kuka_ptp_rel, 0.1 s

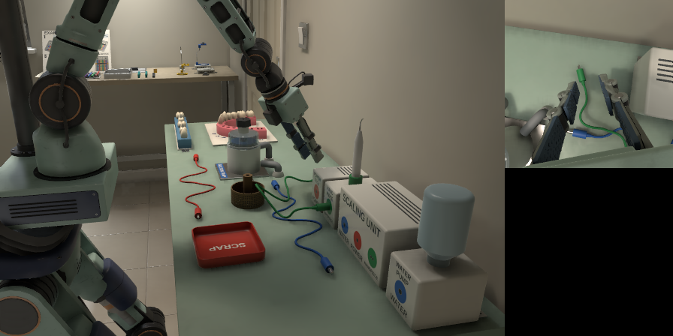R joints -6 22 2 122 30 6 -46, 570 91 94, 51 13 -85, 39 -92 9, 36. Torso joints 358. Base. Camera 222 -914 450, 18 92 -35, 98 -20 0

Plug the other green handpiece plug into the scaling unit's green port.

PTP_REL {A1 -7.09, A2 2.19, A3 -6.35, A4 -2.18, A5 -1.93, A6 0.98, A7 2.60}
